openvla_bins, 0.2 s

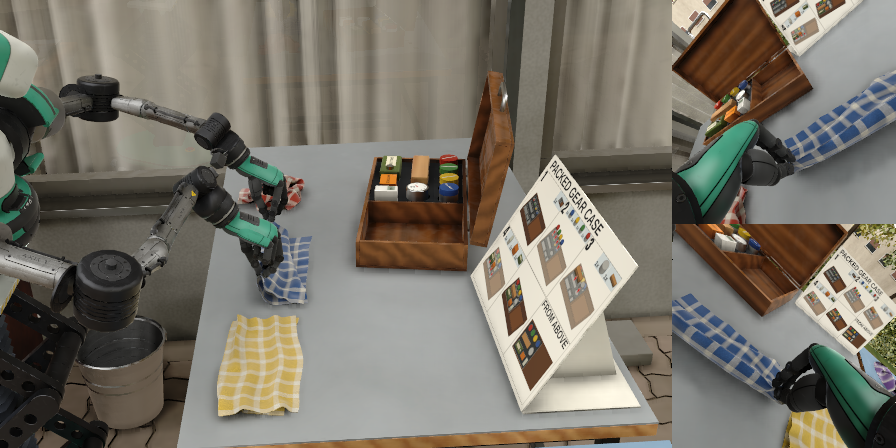R -141 87 1603, 6 88 47, 100 -9 4, 0, tips 15 40 125, 25 50 126, 6 51 125, -10 43 56, -22 42 51. L -145 -21 1812, 5 89 46, -100 6 0, 0, tips 15 -40 125, 24 -51 126, 6 -51 126, -10 -43 56, -22 -42 51. Base. Camera 1702, -3 -89 -46

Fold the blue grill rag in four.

140 110 119 127 129 125 0 128 128 128 128 128 128 128 128 128 128 128 128 128 128 128 139 111 119 129 128 125 0 128 128 128 128 128 128 128 128 128 128 128 128 128 128 128 128 128 128
